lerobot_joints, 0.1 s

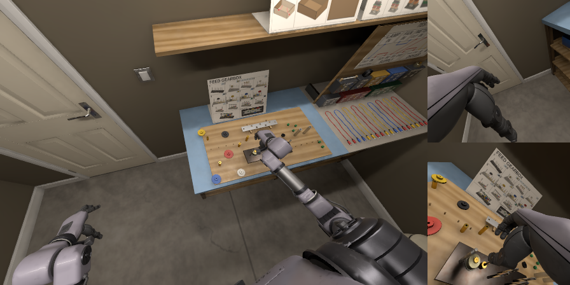R joints -15 30 112 2 -60 37, 425 -447 144, 7 -9 -99, 93 -35 10, 41, tips 15 20 125, 23 75 125, 5 75 125, -13 72 122, -34 74 110. L joints -9 36 122 26 -72 19, 439 388 206, 0 0 -100, -100 0 0, 96, tips 15 12 123, 26 -105 124, 5 -106 125, -16 -106 122, -40 -102 103. Torso joints 797. Base. Head -29 62. Camera 216 -32 871, 41 -23 -88, -49 -87 0
{"right_j1.pos": -14.8, "right_j2.pos": 29.9, "right_j3.pos": 111.9, "right_j4.pos": 1.8, "right_j5.pos": -60.0, "right_j6.pos": 36.7, "right_grip.pos": 42, "right_thumb_x.pos": 14.9, "right_thumb_y.pos": 19.5, "right_thumb_z.pos": 124.7, "right_index_x.pos": 23.0, "right_index_y.pos": 75.3, "right_index_z.pos": 125.3, "right_middle_x.pos": 5.0, "right_middle_y.pos": 75.0, "right_middle_z.pos": 125.3, "right_ring_x.pos": -13.0, "right_ring_y.pos": 72.0, "right_ring_z.pos": 121.7, "right_little_x.pos": -33.6, "right_little_y.pos": 73.5, "right_little_z.pos": 109.9, "left_j1.pos": -8.9, "left_j2.pos": 36.5, "left_j3.pos": 122.3, "left_j4.pos": 25.7, "left_j5.pos": -72.0, "left_j6.pos": 19.5, "left_grip.pos": 100, "left_thumb_x.pos": 15.0, "left_thumb_y.pos": 12.0, "left_thumb_z.pos": 123.1, "left_index_x.pos": 25.9, "left_index_y.pos": -105.4, "left_index_z.pos": 124.4, "left_middle_x.pos": 5.0, "left_middle_y.pos": -106.2, "left_middle_z.pos": 125.3, "left_ring_x.pos": -16.1, "left_ring_y.pos": -106.4, "left_ring_z.pos": 121.7, "left_little_x.pos": -39.7, "left_little_y.pos": -102.0, "left_little_z.pos": 103.2, "t1.pos": 796.9, "forward.pos": 0.0, "left.pos": 0.0, "turn_left.pos": 0.0, "pan.pos": -29.3, "tilt.pos": 61.9}

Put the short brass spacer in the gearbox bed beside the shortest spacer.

{"right_j1.pos": -8.0, "right_j2.pos": 24.3, "right_j3.pos": 112.6, "right_j4.pos": 2.4, "right_j5.pos": -66.1, "right_j6.pos": 28.9, "right_grip.pos": 45, "right_thumb_x.pos": 14.9, "right_thumb_y.pos": 17.2, "right_thumb_z.pos": 124.7, "right_index_x.pos": 23.1, "right_index_y.pos": 76.6, "right_index_z.pos": 125.2, "right_middle_x.pos": 5.0, "right_middle_y.pos": 76.2, "right_middle_z.pos": 125.1, "right_ring_x.pos": -13.4, "right_ring_y.pos": 76.4, "right_ring_z.pos": 121.7, "right_little_x.pos": -34.3, "right_little_y.pos": 77.1, "right_little_z.pos": 109.8, "left_j1.pos": -8.9, "left_j2.pos": 36.5, "left_j3.pos": 122.3, "left_j4.pos": 25.7, "left_j5.pos": -72.1, "left_j6.pos": 19.5, "left_grip.pos": 100, "left_thumb_x.pos": 15.0, "left_thumb_y.pos": 11.9, "left_thumb_z.pos": 123.1, "left_index_x.pos": 25.9, "left_index_y.pos": -105.4, "left_index_z.pos": 124.4, "left_middle_x.pos": 5.0, "left_middle_y.pos": -106.2, "left_middle_z.pos": 125.3, "left_ring_x.pos": -16.1, "left_ring_y.pos": -106.4, "left_ring_z.pos": 121.7, "left_little_x.pos": -39.7, "left_little_y.pos": -102.0, "left_little_z.pos": 103.2, "t1.pos": 796.8, "forward.pos": 0.0, "left.pos": -0.2, "turn_left.pos": 0.0, "pan.pos": -29.2, "tilt.pos": 61.8}
